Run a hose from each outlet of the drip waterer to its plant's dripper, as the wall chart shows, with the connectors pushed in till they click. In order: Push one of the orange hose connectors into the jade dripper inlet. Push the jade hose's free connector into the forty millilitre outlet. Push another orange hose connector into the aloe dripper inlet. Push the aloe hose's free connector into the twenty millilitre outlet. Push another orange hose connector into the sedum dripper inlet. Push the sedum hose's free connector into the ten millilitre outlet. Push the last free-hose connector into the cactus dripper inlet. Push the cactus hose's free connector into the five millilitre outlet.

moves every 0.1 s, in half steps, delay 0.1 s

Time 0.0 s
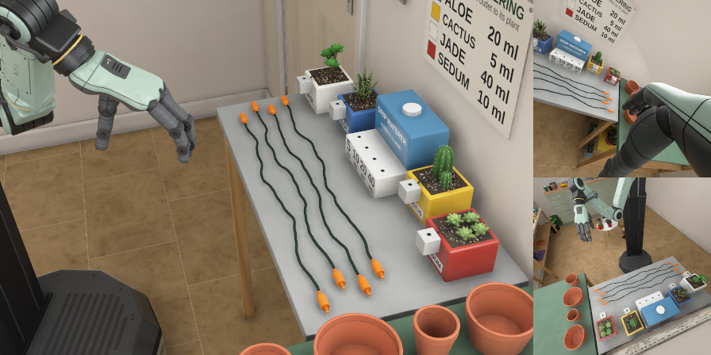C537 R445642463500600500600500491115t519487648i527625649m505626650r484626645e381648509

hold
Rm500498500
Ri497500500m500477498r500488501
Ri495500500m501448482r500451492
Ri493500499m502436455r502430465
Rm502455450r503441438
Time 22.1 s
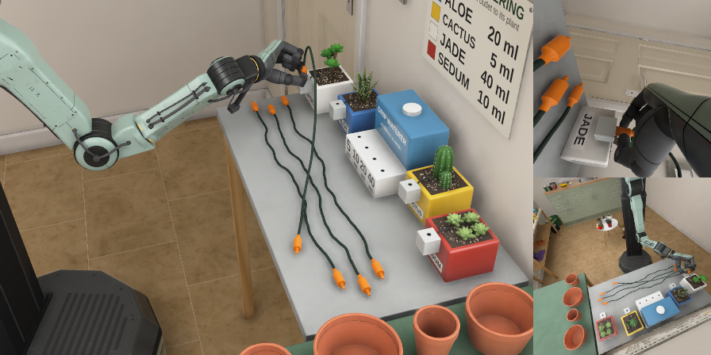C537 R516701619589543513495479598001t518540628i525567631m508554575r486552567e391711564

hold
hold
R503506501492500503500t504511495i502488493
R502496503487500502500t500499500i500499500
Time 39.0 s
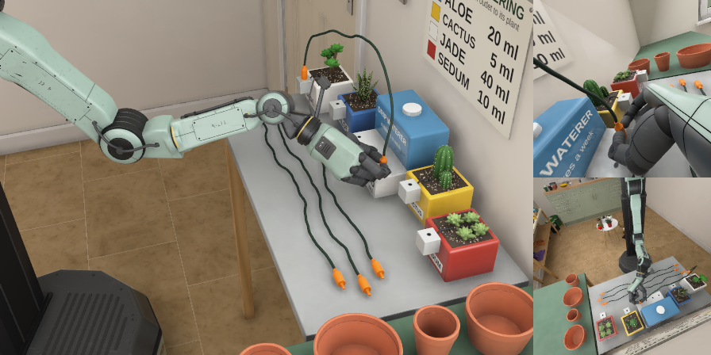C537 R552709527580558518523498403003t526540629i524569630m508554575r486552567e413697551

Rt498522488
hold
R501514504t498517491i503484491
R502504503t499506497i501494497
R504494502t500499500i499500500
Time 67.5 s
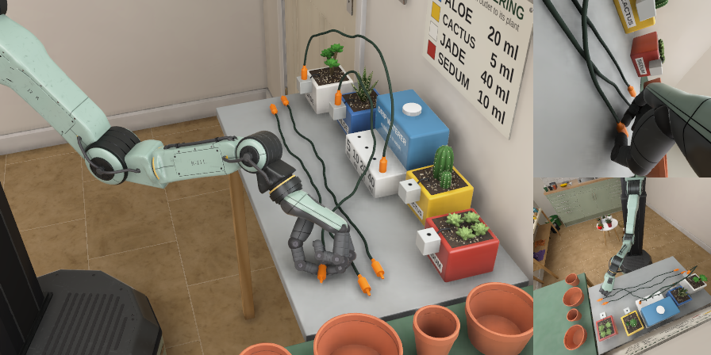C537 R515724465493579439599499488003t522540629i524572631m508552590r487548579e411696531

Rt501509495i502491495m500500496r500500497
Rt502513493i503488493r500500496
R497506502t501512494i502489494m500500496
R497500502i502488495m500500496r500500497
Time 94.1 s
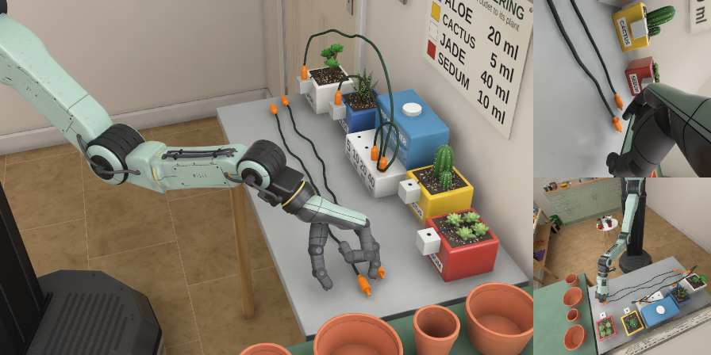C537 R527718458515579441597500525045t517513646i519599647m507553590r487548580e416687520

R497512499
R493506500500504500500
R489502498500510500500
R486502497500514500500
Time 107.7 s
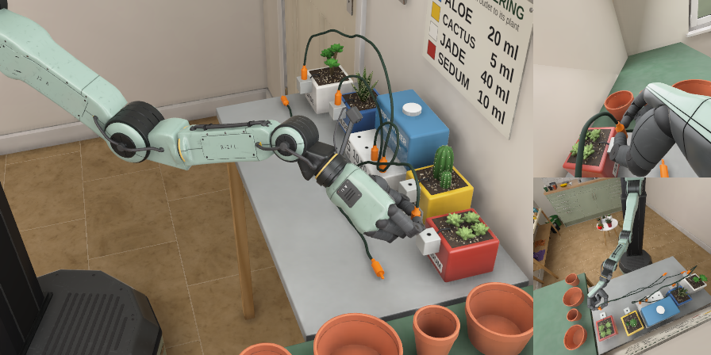C537 R559694468578561511515499401003t523539629i524568630m508554575r486552568e428674523

R522510504t500510496i502489494
R519508504t501512495i502487493
R515506504499500498500t502515493i502486491
R508506502t502511496i503489494r500500499
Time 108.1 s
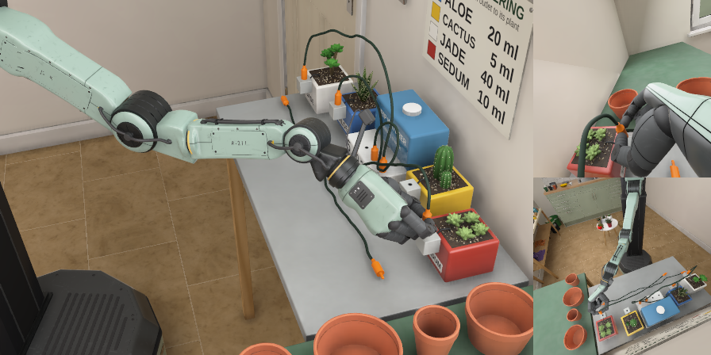C537 R563696469578561511515499401003t522539629i524569631m508554575r486552568e431670523

R506506501t502510496
R503506501i498489493
R500510500
R499510498
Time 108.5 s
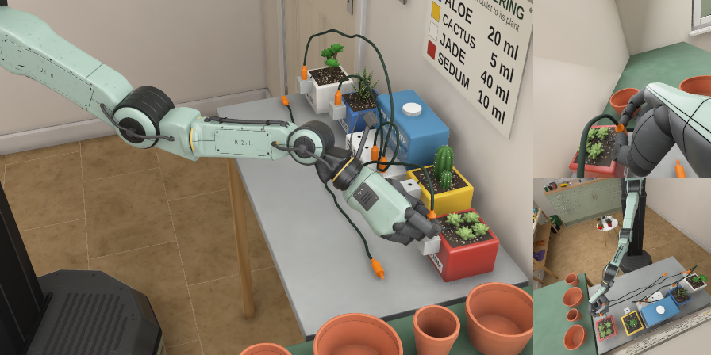C537 R565697469579561511515499401003t522540629i526569631m508554575r486552567e432668523

R499508498
R500508500
R498510501
R498512501t501513494i502488493r500500501
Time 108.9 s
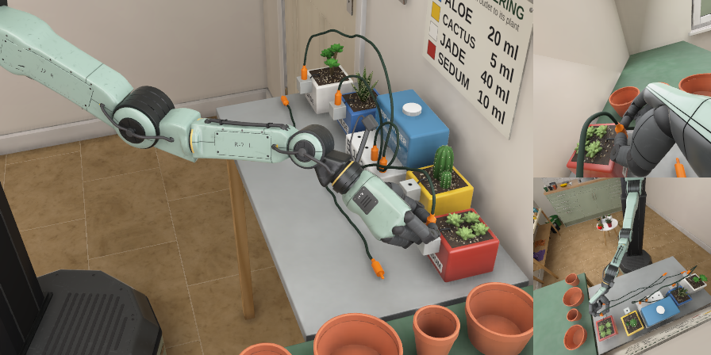C537 R564699469579561511515499401003t523539629i524568631m508554575r486552567e432668523

R500514500t502515493i503486492
R500516500t502517491i504484490
R498518501t502519490i504482488
R498516501t502521489i504481487
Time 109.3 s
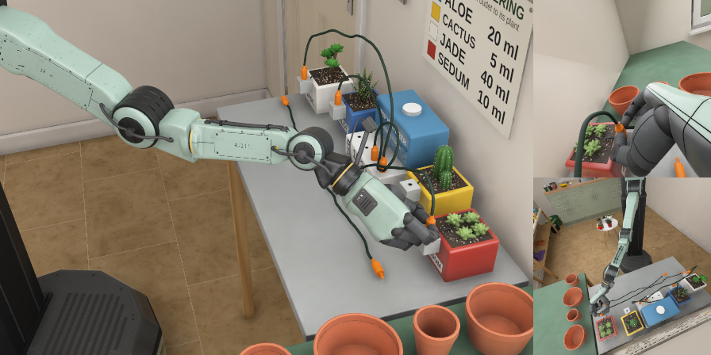C537 R564700469579561511515499401003t523539629i525568631m508554575r486552568e432668523

R499518503t502523488i505480487
R501518502
R501520502i504480487
R499522503
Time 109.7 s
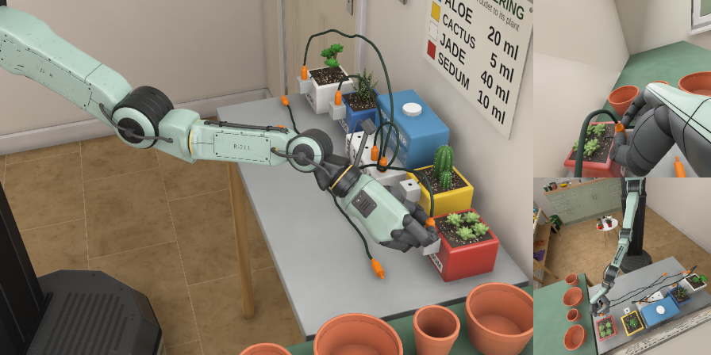C537 R564701469579560511515498401003t524539629i524568630m508554575r486552568e432668523

R499524503
R501524502
R501526502
R499528503
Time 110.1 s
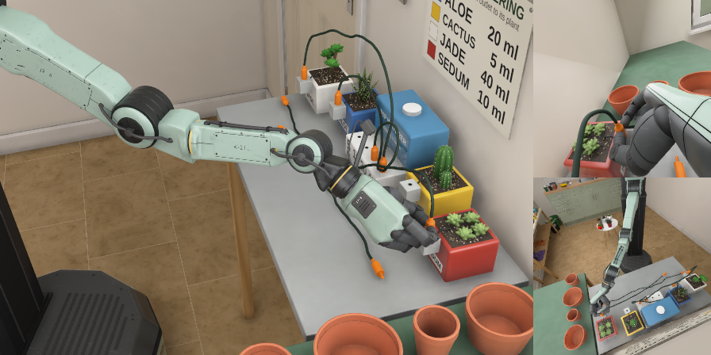C537 R564701469579560511515498401003t525539629i525568630m508554575r486552568e432668523

R499528503
hold
R502528503
hold
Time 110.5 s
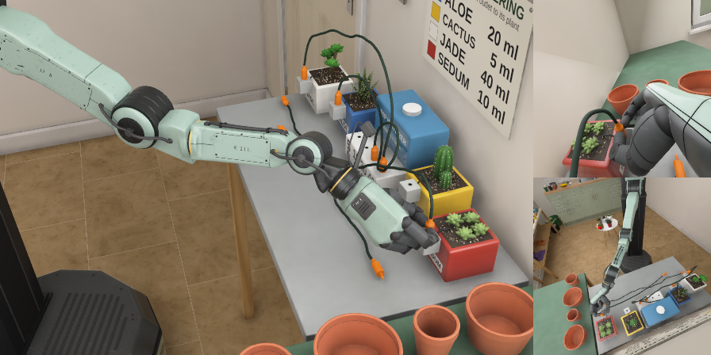C537 R564702469579560511515498401003t525539629i525568630m508554575r486552568e432668523

Rt499522488
hold
R501518502t499517492i502484491
R501508502t500506497i501494497
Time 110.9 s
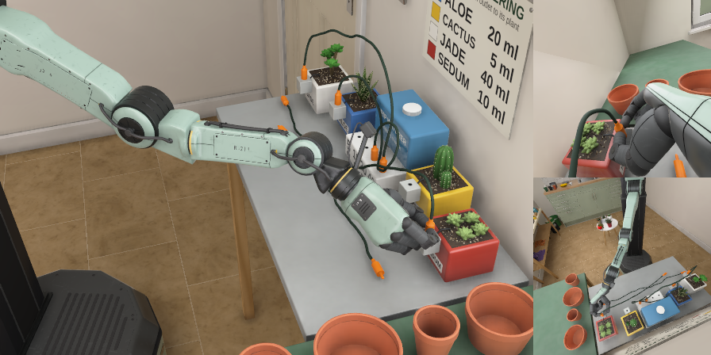C537 R564702469579560511515498401003t525539629i525568630m508554575r486552568e432668523

R503498501499500503500t500499500i499500500
R504496502i498501500
Rt500499500i499502500
R501498502t501499500
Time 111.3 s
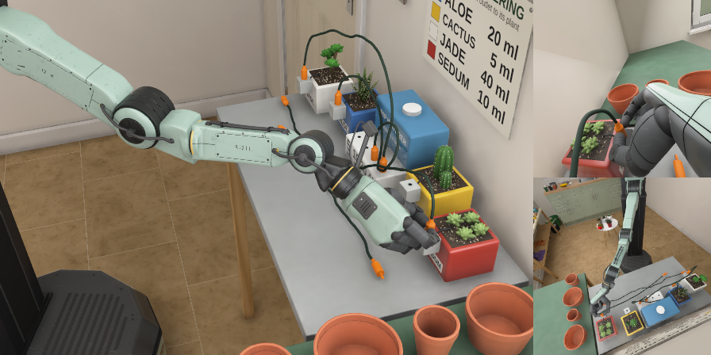C537 R564702469578561511515499401005t525538629i525569630m508554575r486552568e432668523

Rt501497500i500503500
Rt500494500i499509500m500499504r500498503
Rt498495500i498510500m500498508r501497507
Rt497498500i498506500m500499510r501497508
Rt498501499m500499508r500499507
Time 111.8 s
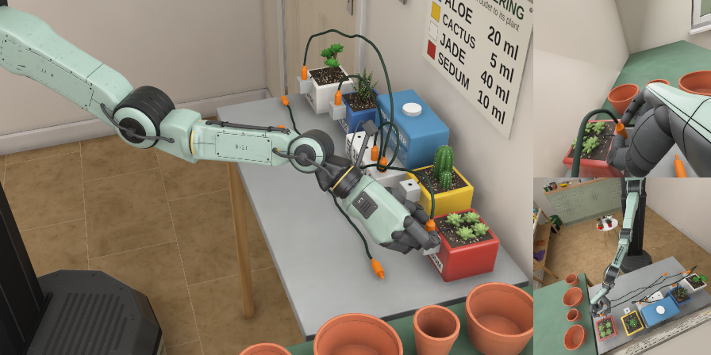C537 R564702469578561511515498401014t525533629i524578630m508553579r486550571e432668523

Rm500500506r500499505
Rr500500503
Rm500501502r500500502
hold
